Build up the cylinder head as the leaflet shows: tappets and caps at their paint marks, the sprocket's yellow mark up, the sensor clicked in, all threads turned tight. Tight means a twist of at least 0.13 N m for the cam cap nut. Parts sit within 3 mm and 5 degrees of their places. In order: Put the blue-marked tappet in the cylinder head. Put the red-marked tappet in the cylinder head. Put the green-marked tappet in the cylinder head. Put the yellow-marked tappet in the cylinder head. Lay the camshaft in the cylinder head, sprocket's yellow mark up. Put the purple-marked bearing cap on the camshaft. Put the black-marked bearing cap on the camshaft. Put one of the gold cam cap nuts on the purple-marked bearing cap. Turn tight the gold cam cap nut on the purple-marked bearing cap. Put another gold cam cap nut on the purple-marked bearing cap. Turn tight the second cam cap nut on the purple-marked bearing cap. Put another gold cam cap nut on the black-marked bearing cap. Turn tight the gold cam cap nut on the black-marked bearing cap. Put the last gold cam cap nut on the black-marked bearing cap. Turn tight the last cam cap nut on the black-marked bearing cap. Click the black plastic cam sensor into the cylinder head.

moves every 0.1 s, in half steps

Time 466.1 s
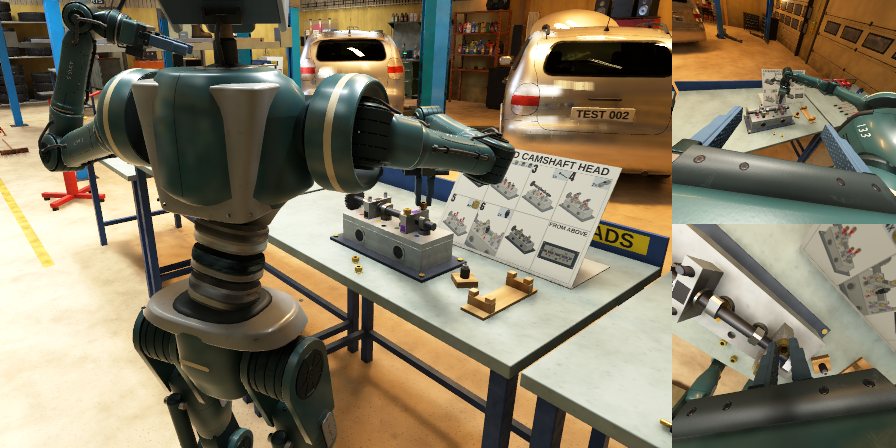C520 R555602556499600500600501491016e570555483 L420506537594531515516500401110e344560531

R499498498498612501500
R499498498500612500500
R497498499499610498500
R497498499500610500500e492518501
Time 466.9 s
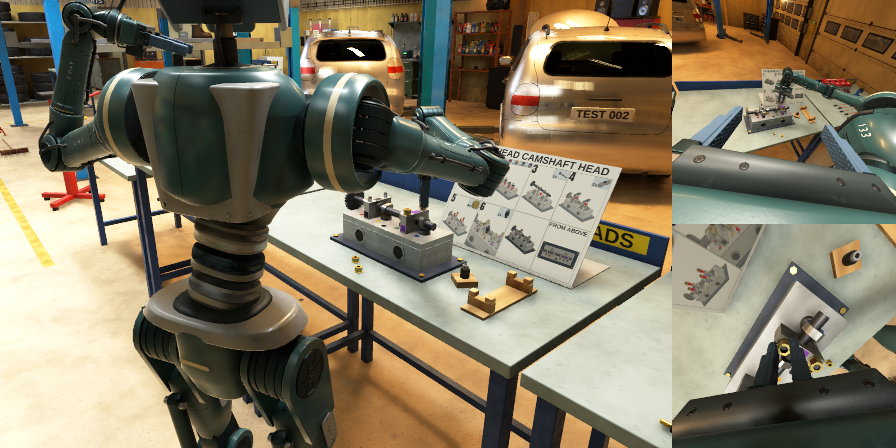C520 R555602556499600499491499400016e568561483 L420506537594531515516500401110e344560531

R496498502500608500500
R496498502500592500500
R496498502500572500510
R497498503500542500509
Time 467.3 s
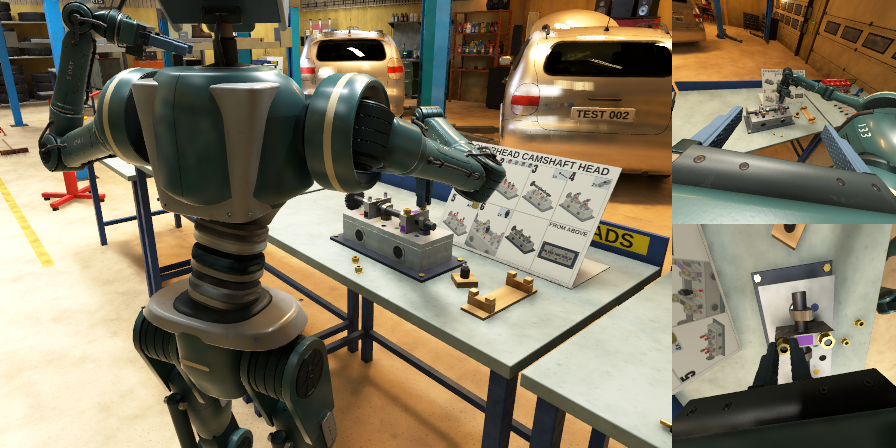C520 R555602556499600499423499436019e566563483 L420506537594531515516500401110e344560531

R499498503
R502500499500502500500
R502500499500494500500
R500500500500464500500
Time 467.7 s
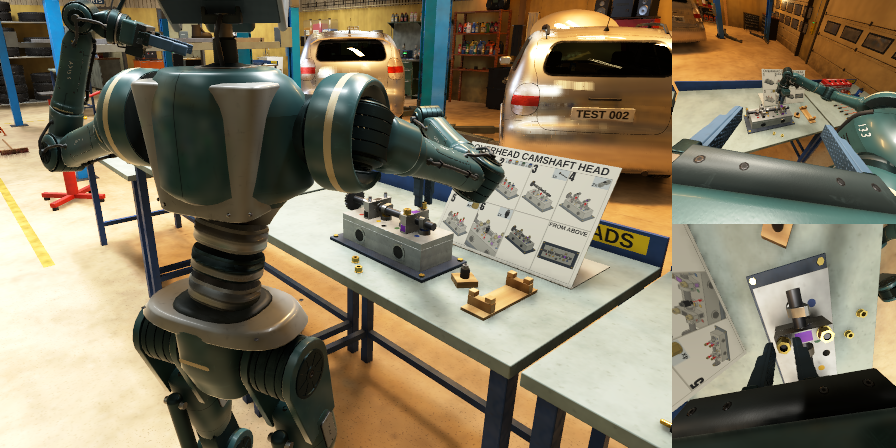C520 R555602556499600499420499440025e566563483 L420506537594531515516500401110e344560531

R500500500500430500500
R500500500500406500500
R500500500501394502500
R500500500501390502500
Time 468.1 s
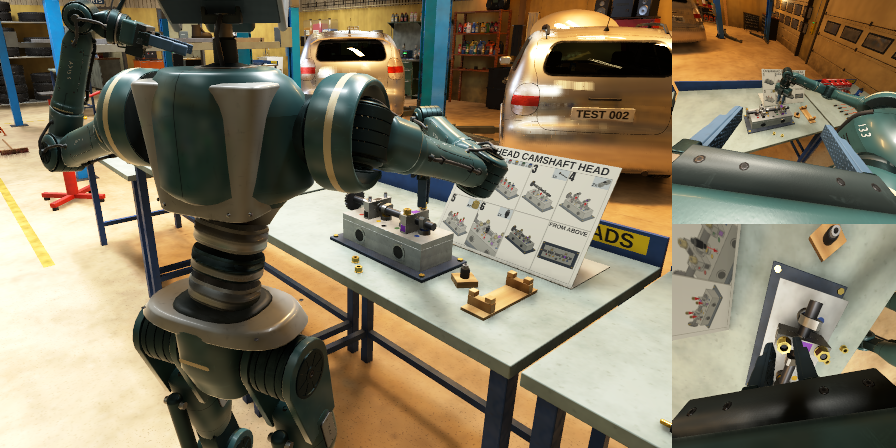C520 R555602556499600499472499404025e568561483 L420506537594531515516500401110e344560531

R500500500500390500500
R499500498500388500500
R500500500500388500500
R500500500500388500500
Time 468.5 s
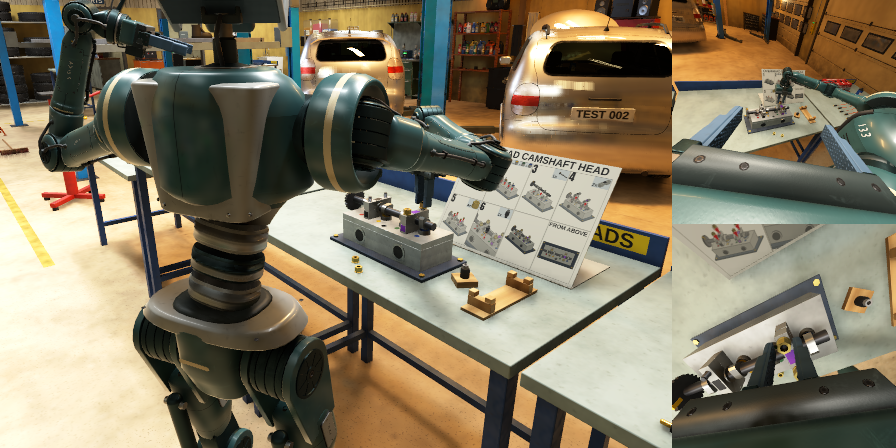C520 R555602556499600499552500415025e569557483 L420506537594531515516500401110e344560531

R500500500501390502500
R500500500501390502500
R502500499500388500500
R500500500500388500500
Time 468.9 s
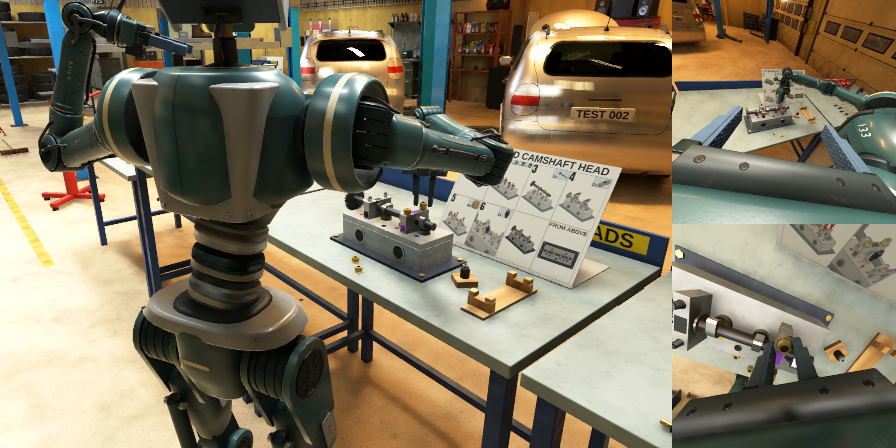C520 R555602556499600499598501481025e570555483 L420506537594531515516500401110e344560531

R500500500501388502500
R499500498501390502500
R499500498501388502500
R500498500501388502500
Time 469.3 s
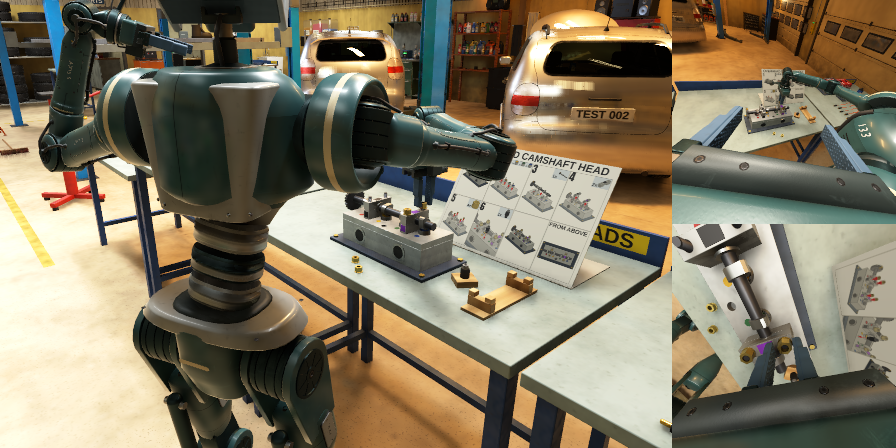C520 R555602556499600499580501560025e571552483 L420506537594531515516500401110e344560531

R500500500500390500500
R500500500502388499500
R500500500501388502500
R500500500501388502500
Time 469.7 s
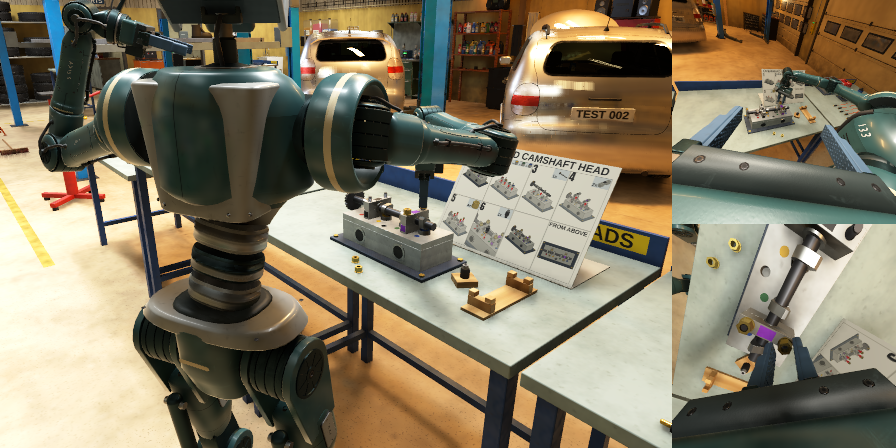C520 R555602556499600499509501600025e571550482 L420506537594531515516500401110e344560531

R500500500501388502500
R502500499500388500500
R502500499500392500500
R500500500501400502500
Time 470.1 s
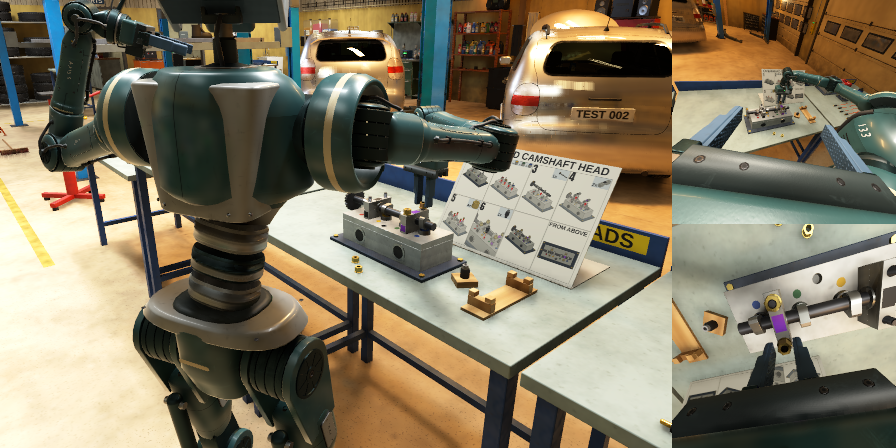C520 R555602556499600499433500574025e572549483 L420506537594531515516500401110e344560531

R500500500501414502500
R500500500500448500500
hold
R498500501500496500500
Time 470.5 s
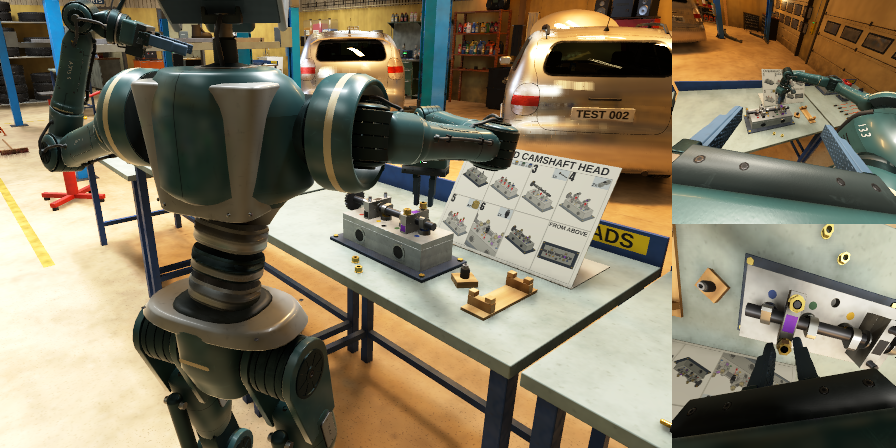C520 R555602556499600499409500541025e572548483 L420506537594531515516500401110e344560531

R500500500
hold
R500500500500502500484
hold
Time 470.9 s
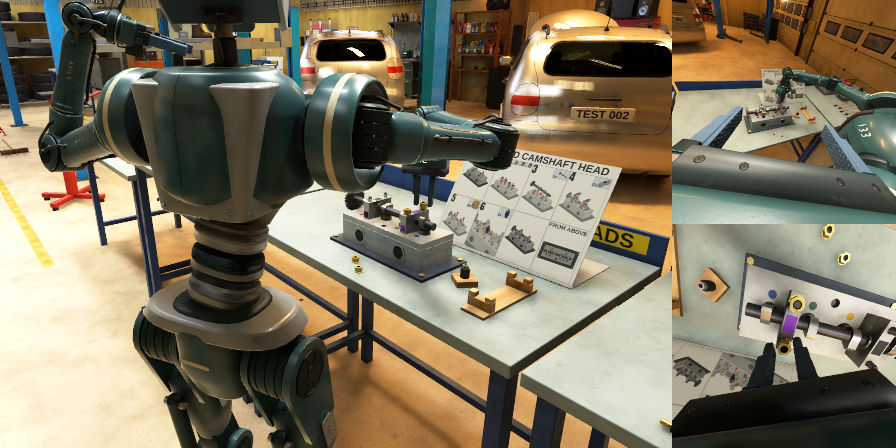C520 R555602556499600499409499541023e572548482 L420506537594531515516500401110e344560531

R500500500
hold
R500500500500506500500
R500500500500536500500
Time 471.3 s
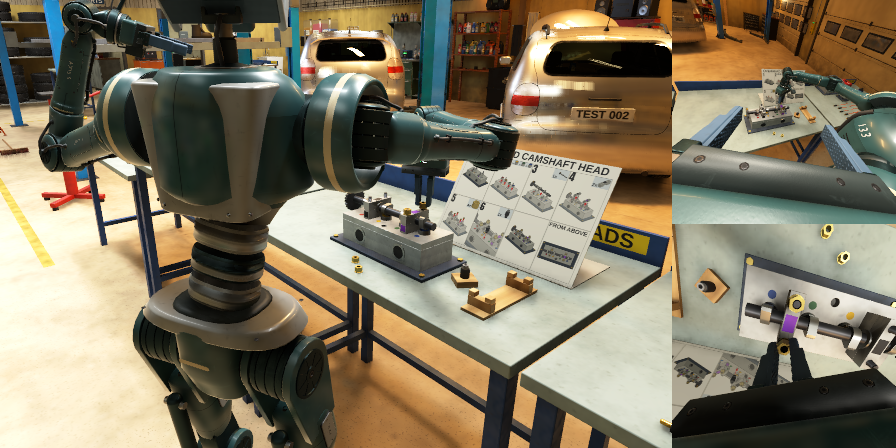C520 R555602556499600499410499543016e572548483 L420506537594531515516500401110e344560531

R500500500500570500500
R500500500499594498500
R500500500499606498500e497514499
R500500500499610498500
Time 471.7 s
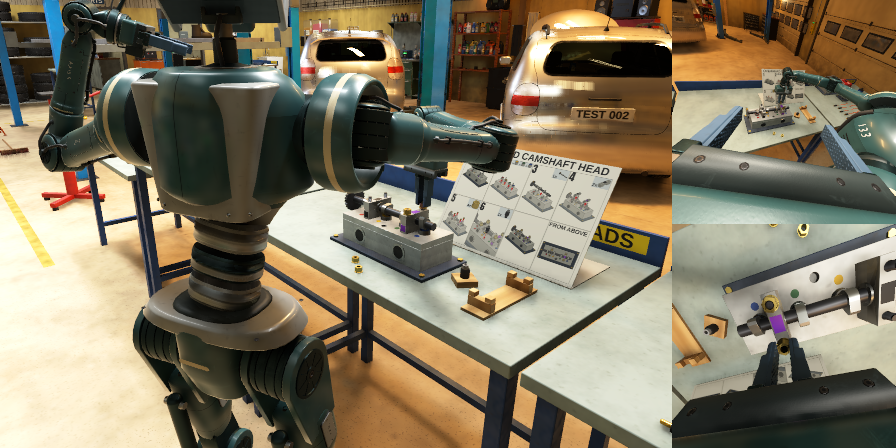C520 R555602556499600499453500588016e572550482 L420506537594531515516500401110e344560531

R500500500499612498500
R502500499500612500500
R502500499500610500500
R502500499497612499500
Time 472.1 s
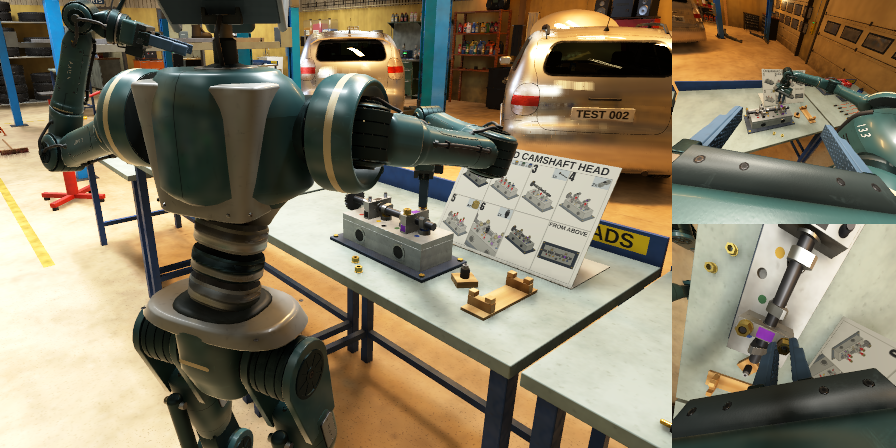C520 R555602556499600500524501597016e571552482 L420506537594531515516500401110e344560531

R501500497497612499500
R501500497499612498500
R501500497499612498500
R501500497497612499500
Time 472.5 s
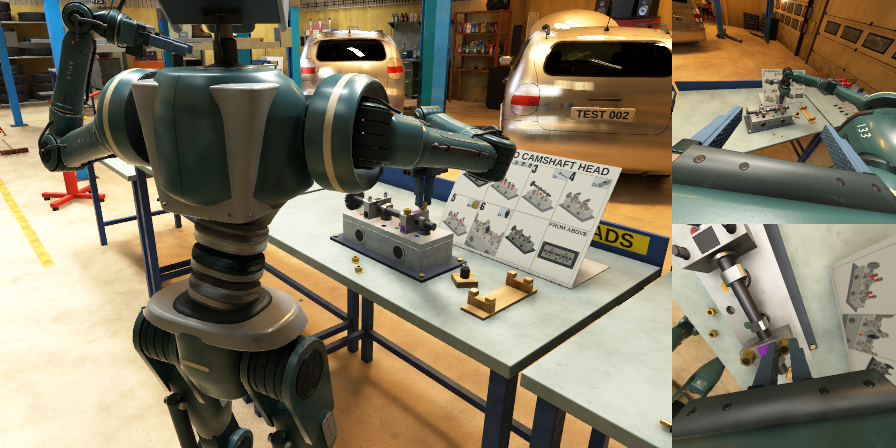C520 R555602556499600500593501538016e571554482 L420506537594531515516500401110e344560531

R499500498498612501500
R499500498497612499500
R499498498497610499500
R499498498500610500500
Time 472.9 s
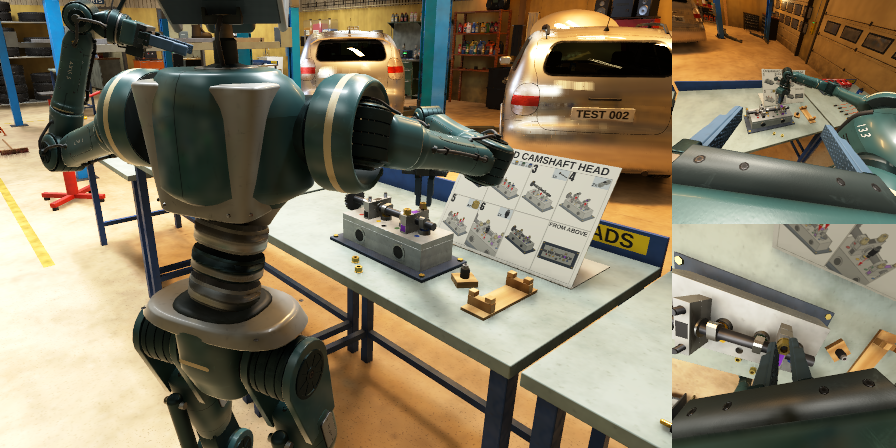C520 R555602556499600499590500457016e570556483 L420506537594531515516500401110e344560531

R499498498500612500500
R497498499500612500500e492520501
R497498499498612501500
R497498499498612501500
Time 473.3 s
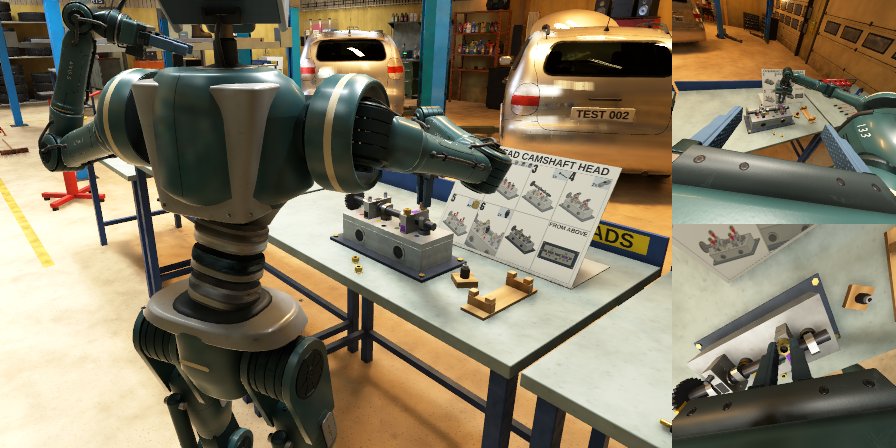C520 R555602556499600500529500404016e569559483 L420506537594531515516500401110e344560531

R497498499499612498500
R498498501499610498500
R496498502500608500500
R496498502500602500500
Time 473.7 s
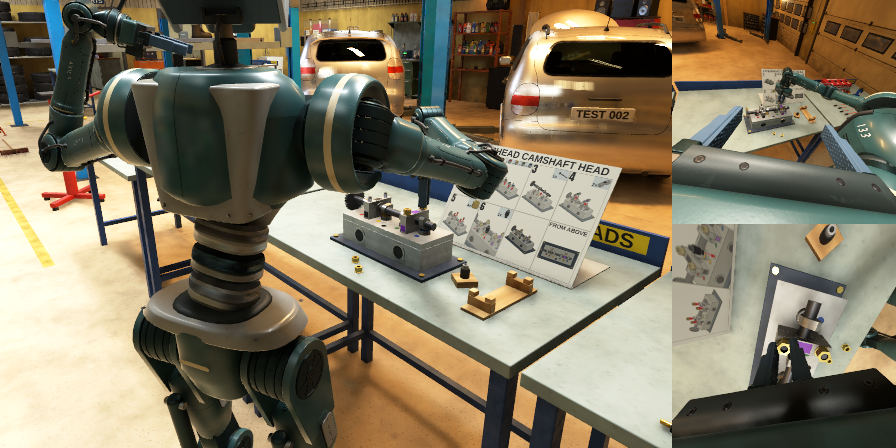C520 R555602555500600499449499414016e567562483 L420506537594531515516500401110e344560531

R496498502500586500510
R497498503501552502509
R499498503
hold
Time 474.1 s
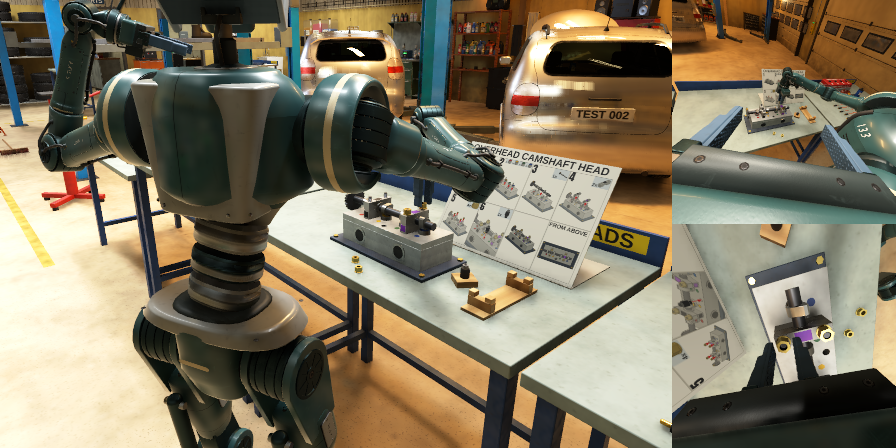C520 R555602556499600499419499442025e566564483 L420506537594531515516500401110e344560531

R502500499500494500500
R500500500500464500500
R500500500500430500500
R499500498500406500500
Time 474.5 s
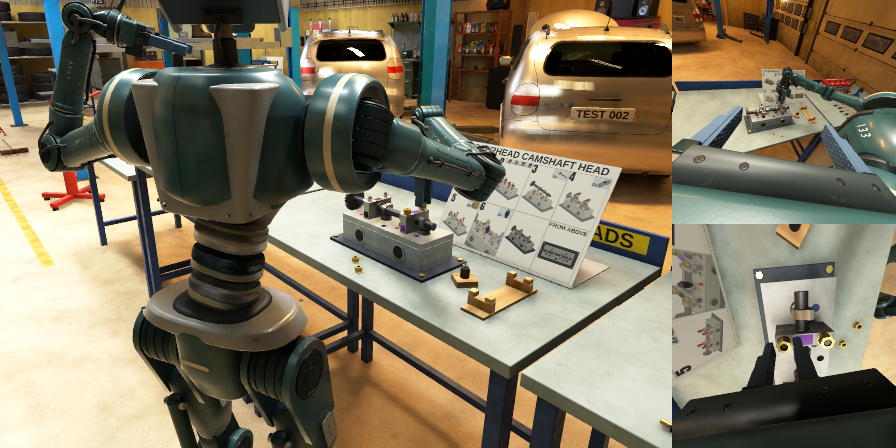C520 R555602556499600499431499428025e567562483 L420506537594531515516500401110e344560531

R499500498500394500500
R500500500500390500500
R500500500500388500500
R500502500501388502500
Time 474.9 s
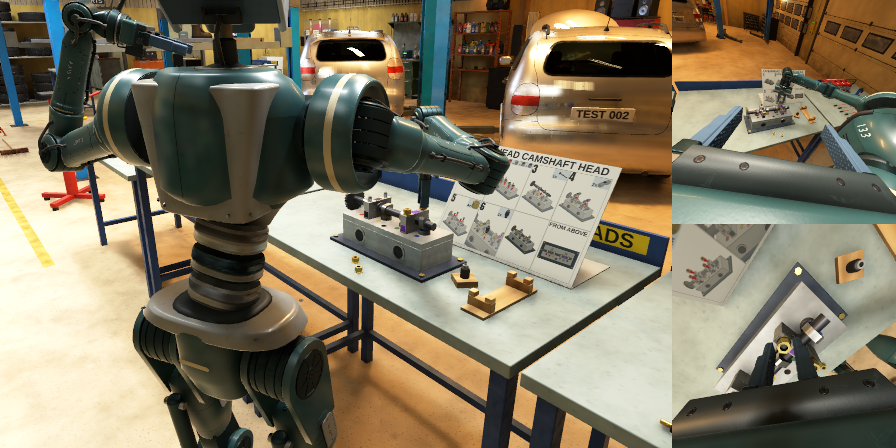C520 R555602556499600499512499401025e568559483 L420506537594531515516500401110e344560531

R500500500501388502500
R500500500500390500500
R500500500502390499500
R500500500501388502500
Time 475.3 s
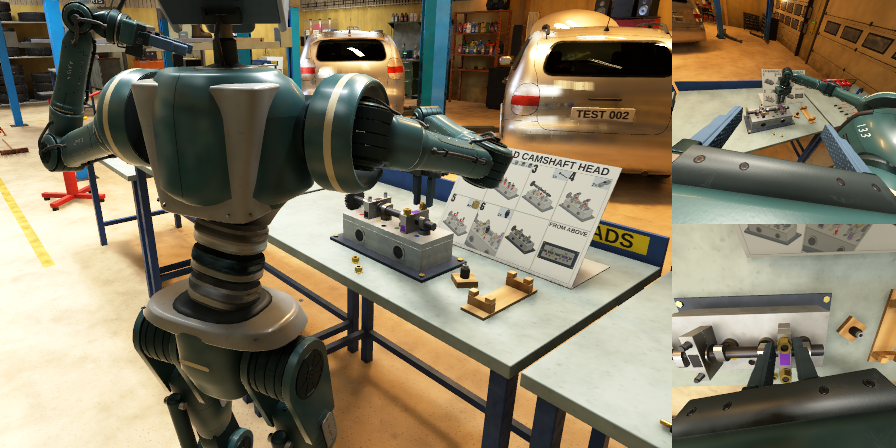C520 R555602556499600499582500442025e570556483 L420506537594531515516500401110e344560531

R502500499501388502500
R500500500501390502500
R500500500500388500500
R500500500500388500500
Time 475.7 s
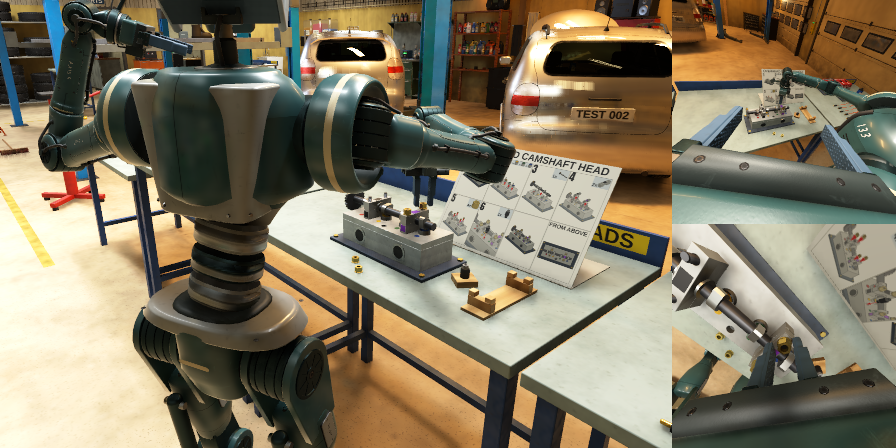C520 R555602556499600499598501522025e570554483 L420506537594531515516500401110e344560531

R500500500501388502500
R500500500501388502500
R499500498500390500500
R499500498501388502500
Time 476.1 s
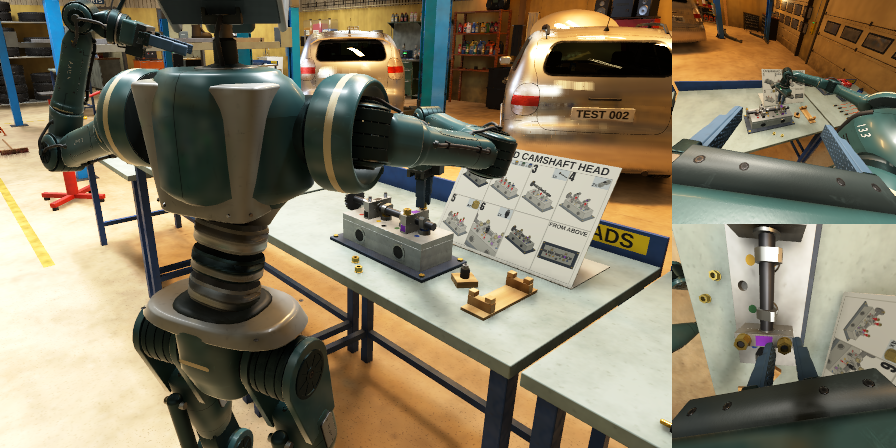C520 R555602556499600499550501587025e571552483 L420506537594531515516500401110e344560531

R500500500501388502500
R501500502501390502500
R500500500501388502500
R500500500502388499500
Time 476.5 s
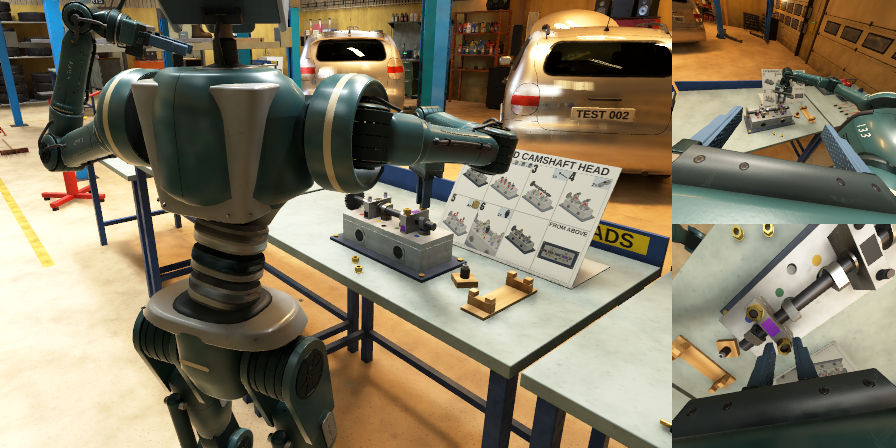C520 R555602556499600499469501595025e572550483 L420506537594531515516500401110e344560531

R502500499502390499500
R500500500500398500500
R500500500501414502500
R500500500501450502500
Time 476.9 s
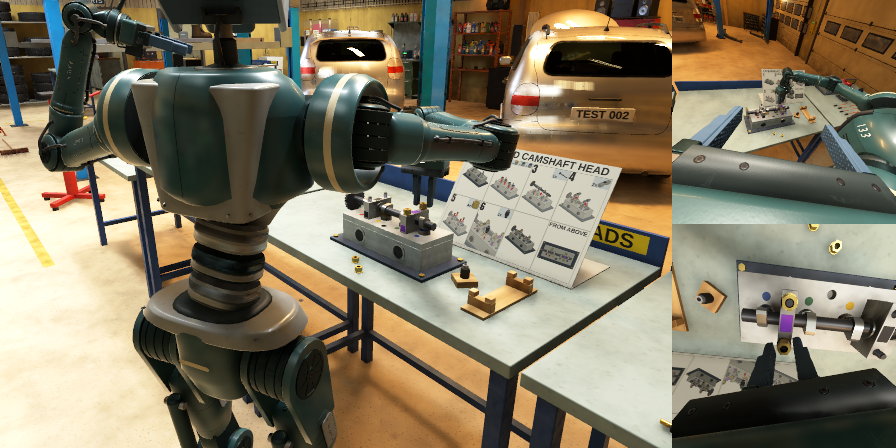C520 R555602556499600500413499549025e572548482 L420506537594531515516500401110e344560531

R500500500500482500500
R500500500
hold
R500500500500502500484
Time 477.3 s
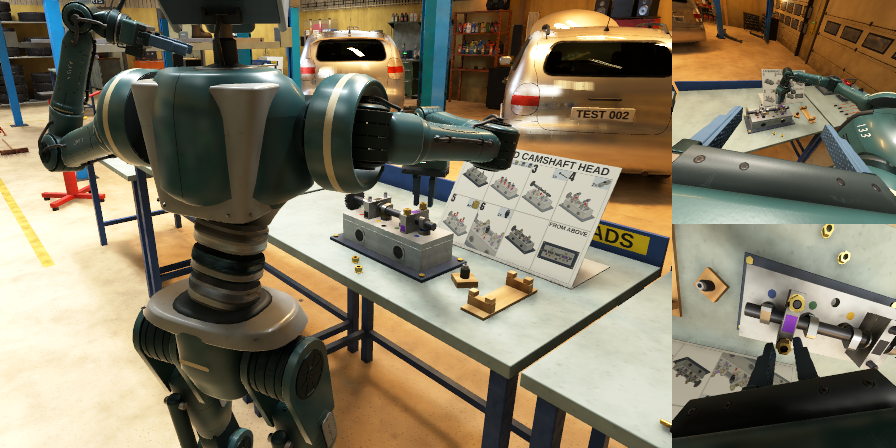C520 R555602556499600500409499541025e572548482 L420506537594531515516500401110e344560531

hold
hold
hold
R500500500500506500500
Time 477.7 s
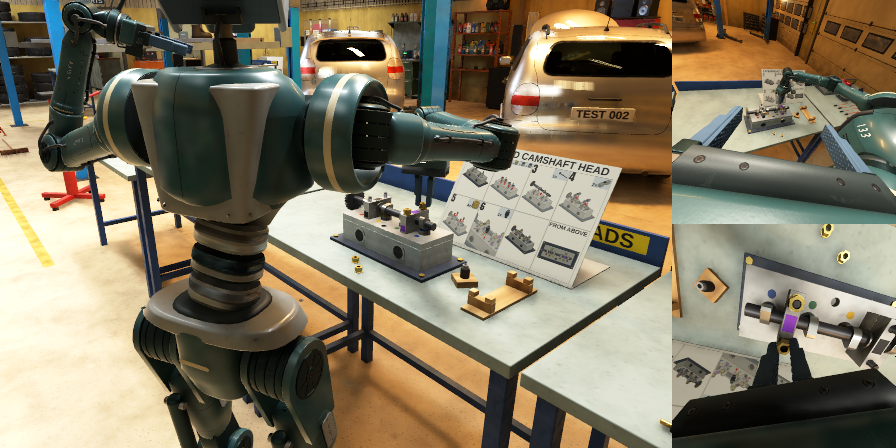C520 R555602556499600500409499542016e572548482 L420506537594531515516500401110e344560531

R500500500500534500500
R500500500499568498500
R500500500497594499500
R500500500498606501500
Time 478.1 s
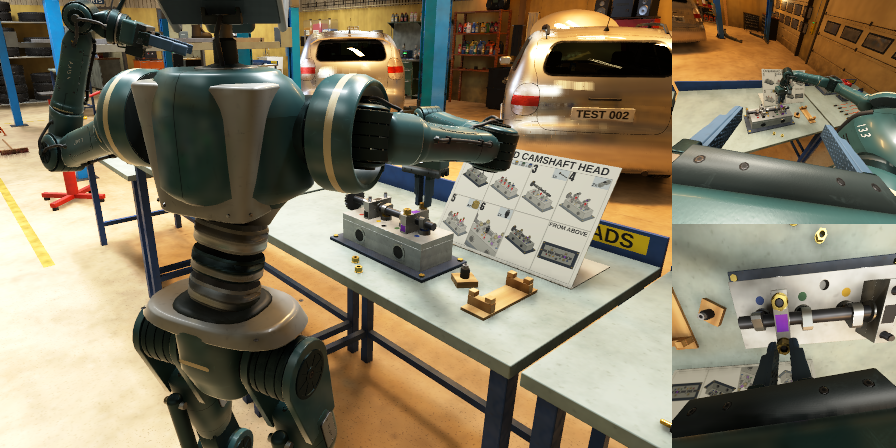C520 R555602556499600499436500577016e572549483 L420506537594531515516500401110e344560531

R500500500500610500500
R500500500499612498500
R500500500499612498500
R500500500499612498500e497516497
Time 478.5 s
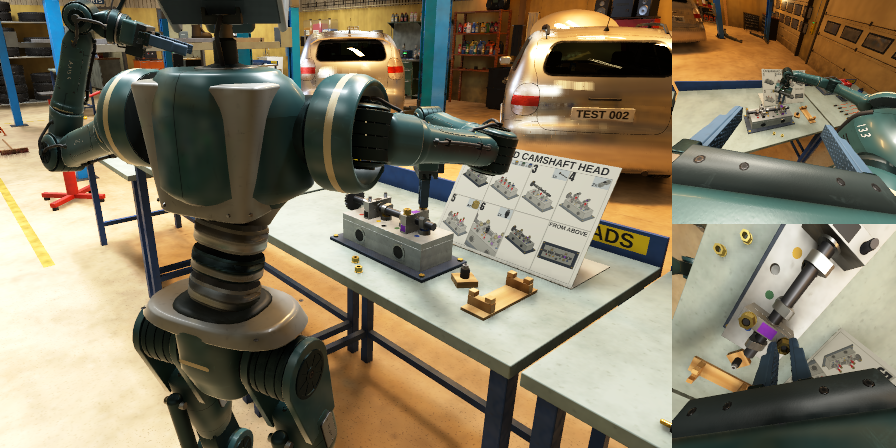C520 R555602556499600499504501600016e571551483 L420506537594531515516500401110e344560531

R499500498500612500500
R499500498500612500500
R499500498497610499500
R499500498497610499500
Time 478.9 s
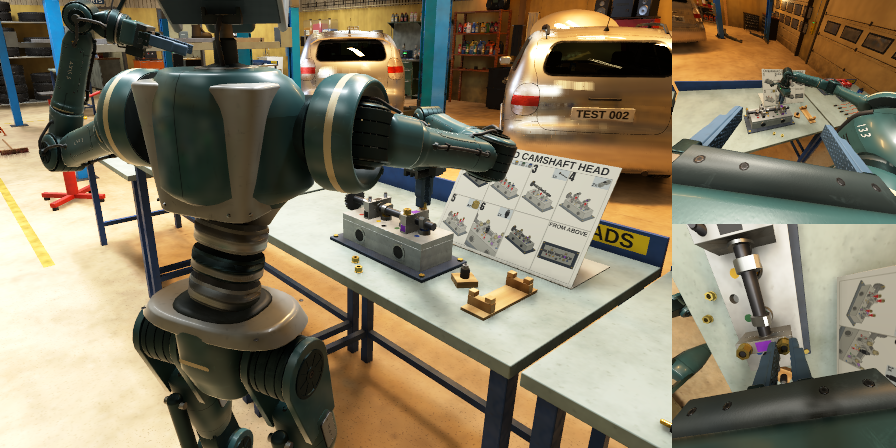C520 R555602556499600500583501556016e571553482 L420506537594531515516500401110e344560531

R499500498499612498500
R499500498500612500500
R499500498498610501500
R499500498497612499500
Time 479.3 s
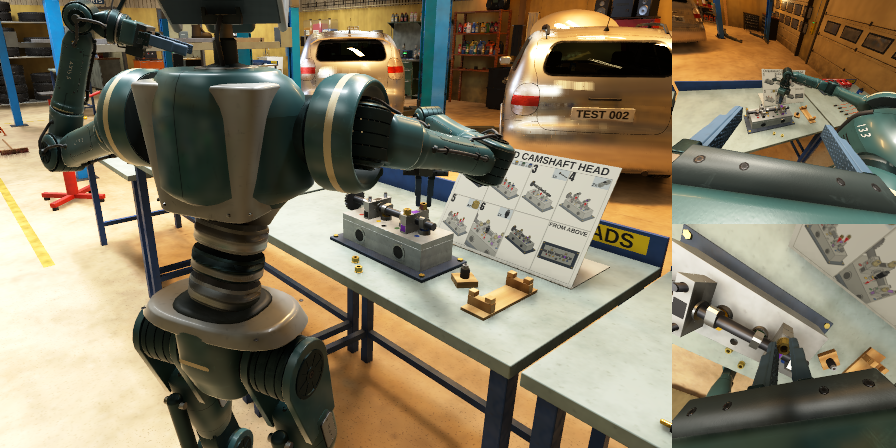C520 R555602556499600500597501477016e570555483 L420506537594531515516500401110e344560531

R499500498497612499500
R497500499500612500500
R497500499500610500500
R497500499498612501500
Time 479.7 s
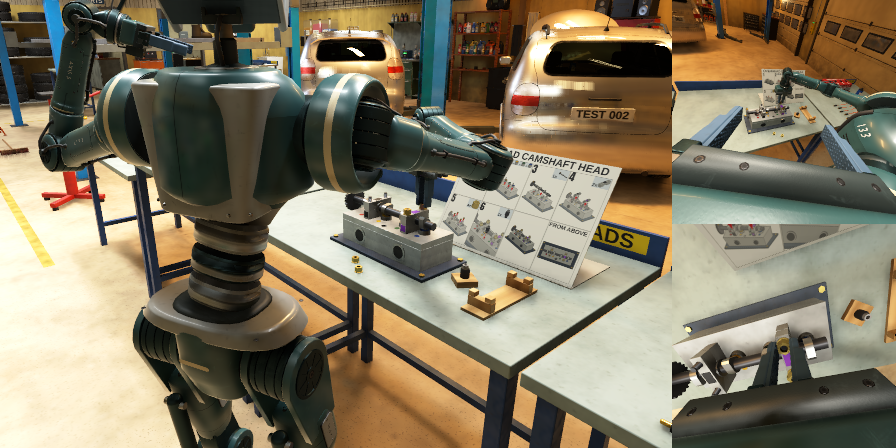C520 R555602556499600500548500412016e569558483 L420506537594531515516500401110e344560531

R497498499498612501500
R498498501500610500500
R498498501500610500500
R498498501500610500500e489520505
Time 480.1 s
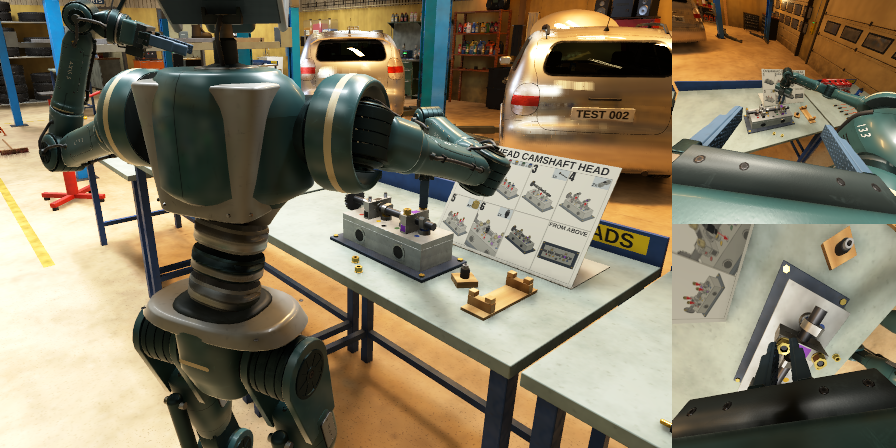C520 R555602556499600500468499405016e568560483 L420506537594531515516500401110e344560531

R498498501500602500500
R498498501500586500510
R498498501500552500509
hold
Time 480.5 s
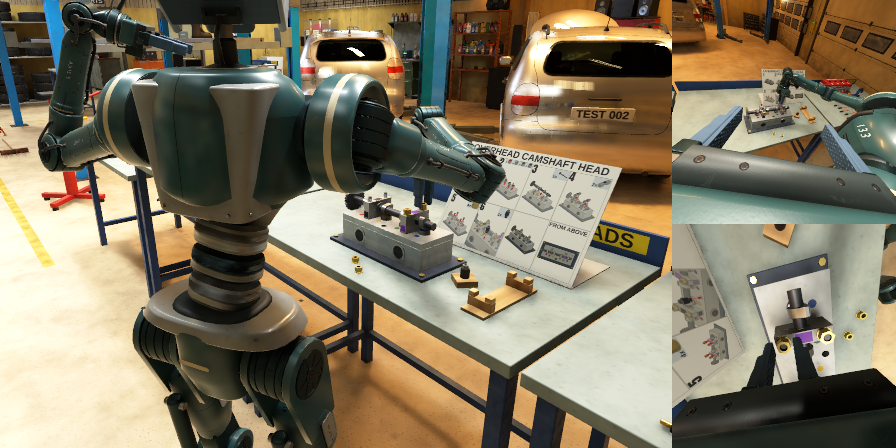C520 R555602556499600500419499441025e566564483 L420506537594531515516500401110e344560531

hold
R500500500498494501500
R500500500500464500500
R500500500500430500500
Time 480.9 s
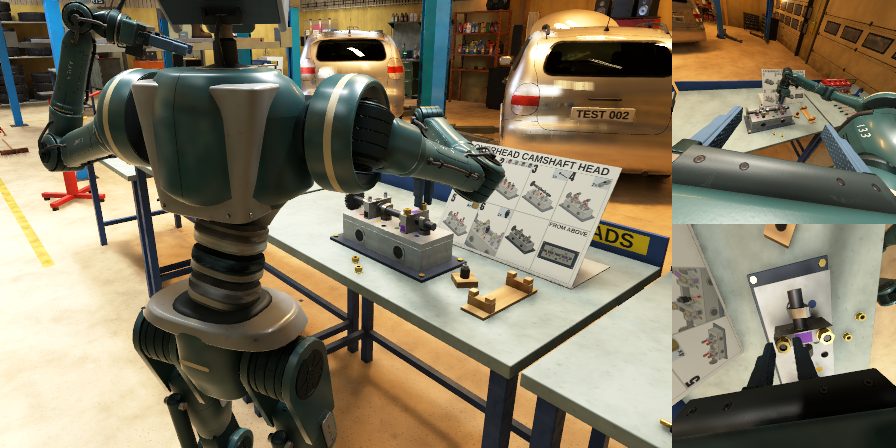C520 R555602556499600499426499433025e567563483 L420506537594531515516500401110e344560531

R500500500500406500500
R500500500500394500500
R500502500500390500500
R502500499500388500500
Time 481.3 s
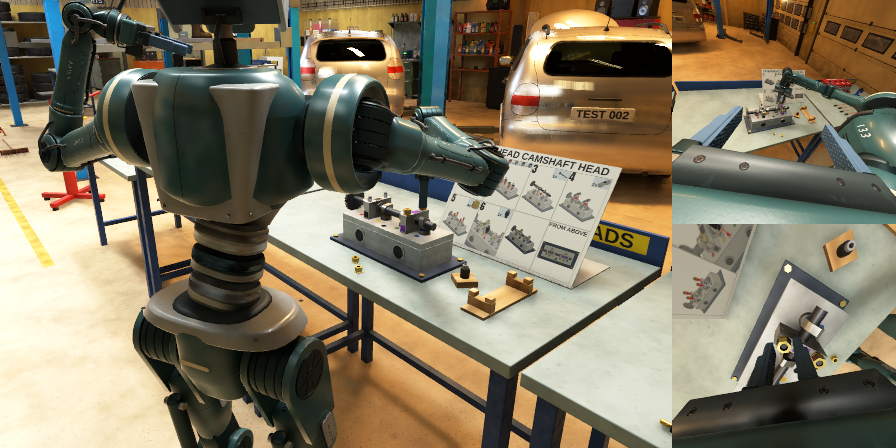C520 R555602556499600499492499400025e568560483 L420506537594531515516500401110e344560531

R502500499501388502500
R500500500501388502500
R500502500500388500500
R500500500500388500500
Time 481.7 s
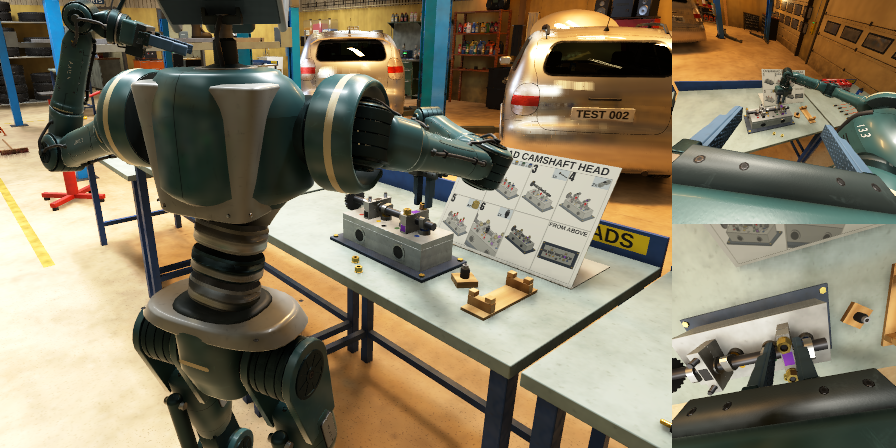C520 R555602556499600499568500427025e569557483 L420506537594531515516500401110e344560531

R500500500501390502500
R500500500501390502500
R500500500501388502500
R500500500500388500500
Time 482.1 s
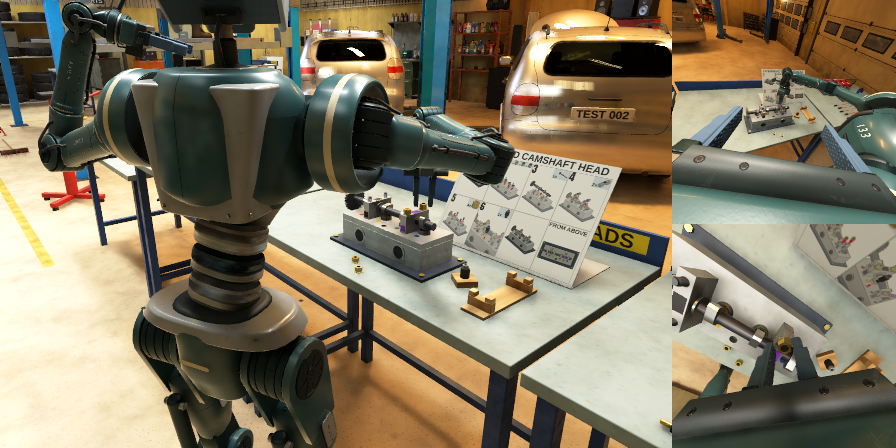C520 R555602556499600499600501491025e570554483 L420506537594531515516500401110e344560531

R499500498500388500500
R500500500501388502500
R500500500501390502500
R500500500501390502500
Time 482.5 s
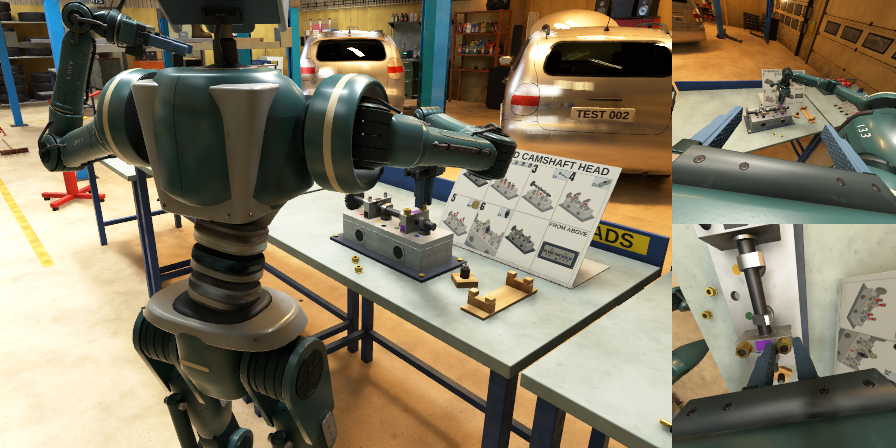C520 R555602556499600499566501575025e571552483 L420506537594531515516500401110e344560531

R500500500501388502500
R502500499503388501500
R500500500503388501500
R500500500500388500500
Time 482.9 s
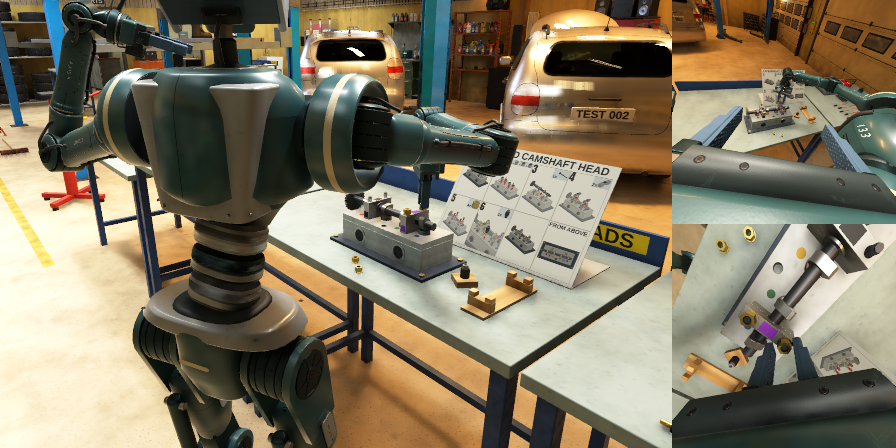C520 R555602556499600500499500600025e572550482 L420506537594531515516500401110e344560531

R500500500500390500500
R500500500500392500500
R500500500500398500500
R500500500501414502500
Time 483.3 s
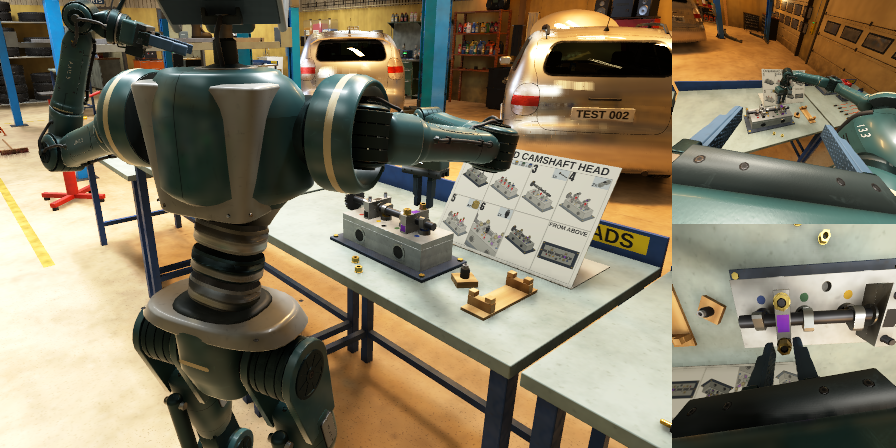C520 R555602556500600499421500561025e572549483 L420506537594531515516500401110e344560531

R500500500501448502500
hold
hold
hold
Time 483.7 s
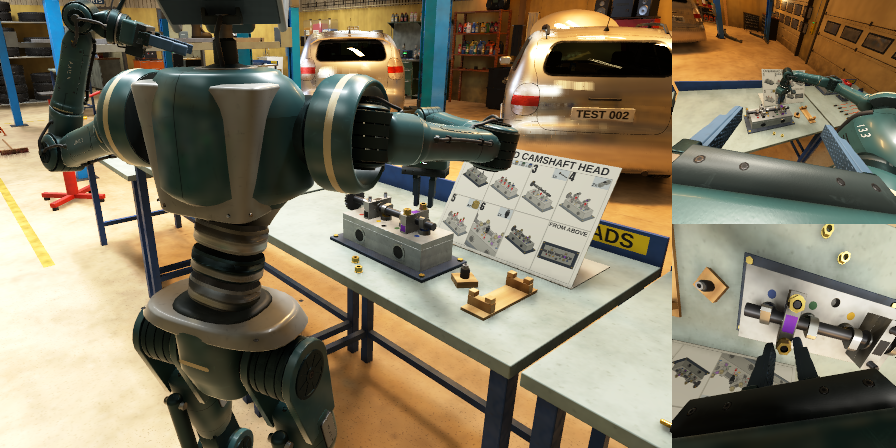C520 R555602556499600499409499541025e572548482 L420506537594531515516500401110e344560531

R500500500500500500484
hold
hold
hold
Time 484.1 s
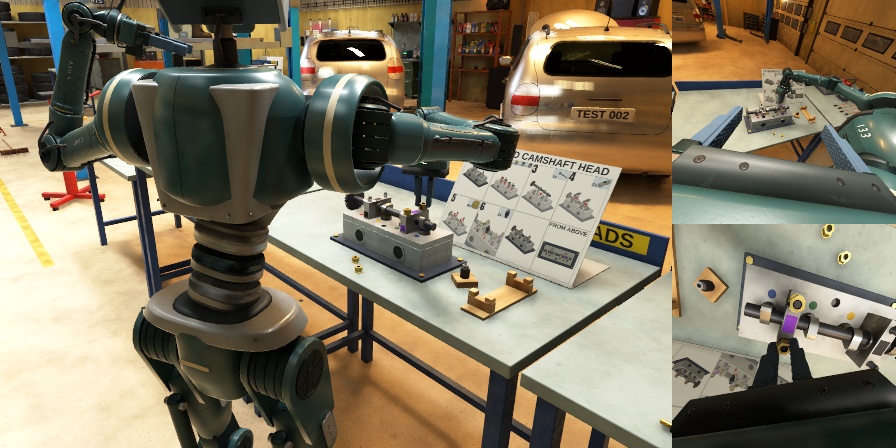C520 R555602556499600499409499541016e572548482 L420506537594531515516500401110e344560531

R500500500499520498500
R500500500499554498500
R500500500500584500500
R500500500500600500500
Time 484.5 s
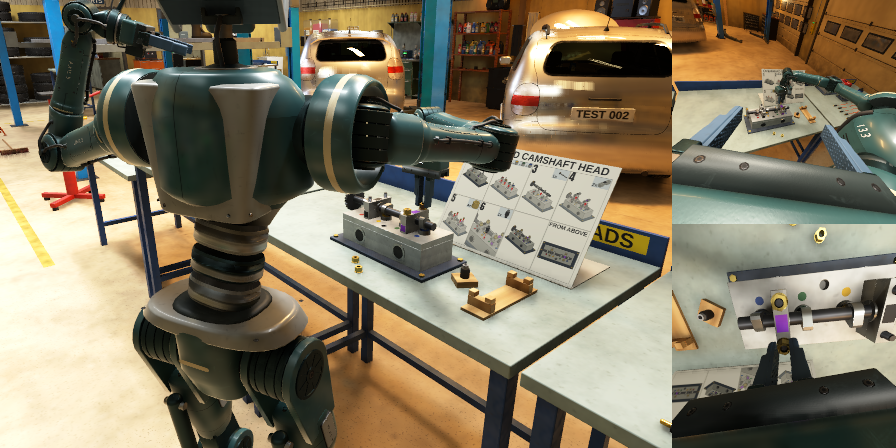C520 R555602556499600500436500577016e572549482 L420506537594531515516500401110e344560531

R500500500499608498500
R500500500499612498500
R500500500500612500500
R499500498498612501500
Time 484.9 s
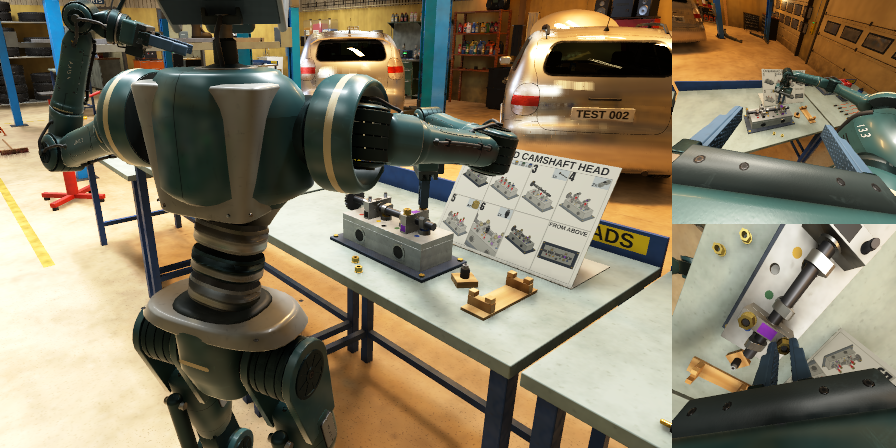C520 R555602556499600500504500600016e572551482 L420506537594531515516500401110e344560531

R499500498498612501500
R499500498497610499500
R499500498497610499500e494518501
R499500498499612498500
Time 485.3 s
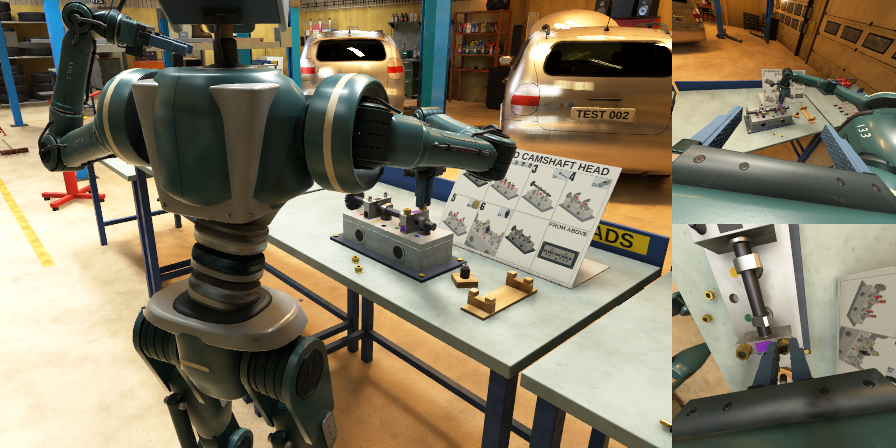C520 R555602556499600499582501557016e571553483 L420506537594531515516500401110e344560531

R499500498500612500500
R499500498500612500500
R499500498498612501500
R499500498498612501500
